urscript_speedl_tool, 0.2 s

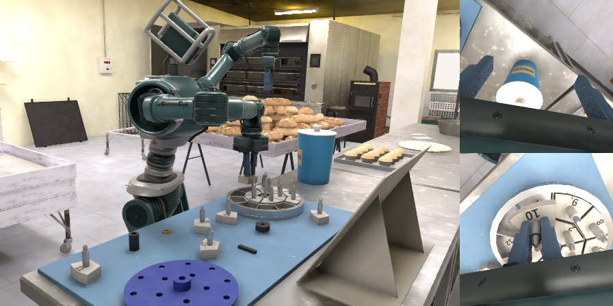R 76 329 1239, -1 100 0, 88 1 48, 13. L 158 61 1579, 0 100 0, 21 0 98, 110. Base. Camera 436, 1 21 98, 100 -3 0

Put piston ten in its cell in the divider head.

speedl(in_tool([-0.001, -0.001, 0.047, 0.00, 0.00, 0.00]), a=5) # right
rq_move(255) # right
speedl(in_tool([0.000, 0.000, 0.000, 0.00, 0.00, 0.00]), a=5) # left
rq_move(0) # left
set_base([0.000, 0.000, 0.00])
